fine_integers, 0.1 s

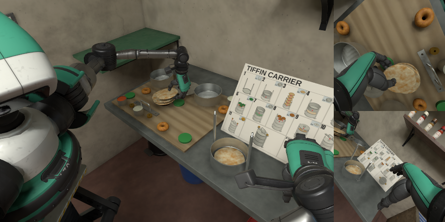R 651 38 278, 8 38 -92, 20 90 39, 96, tips 15 -12 123, 21 106 124, 4 106 125, -13 107 122, -28 104 102. L 295 645 81, -62 35 -71, -62 35 71, 31, tips 15 -24 124, 24 -69 125, 6 -70 125, -10 -40 66, -22 -39 59. Base. Camera 483 -313 706, -19 78 -60, 98 16 -10
65102,3776,27775,3266,30226,6068,9600,1497,-1209,12305,2110,10568,12423,396,10635,12531,-1253,10672,12162,-2814,10438,10222,29450,64546,8116,13077,-22374,-9301,3050,1484,-2398,12446,2414,-6937,12543,627,-6960,12519,-1000,-4017,6601,-2152,-3900,5945,0,0,0

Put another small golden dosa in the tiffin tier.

65104,3775,27775,3266,30225,6066,9600,1492,-1200,12307,2112,10562,12425,393,10631,12533,-1256,10666,12164,-2816,10434,10224,29469,64549,8111,13071,-22355,-9303,2657,1484,-2698,12446,2414,-6637,12543,627,-6660,12519,-1003,-4029,6604,-2090,-3898,5871,6,-5,-5
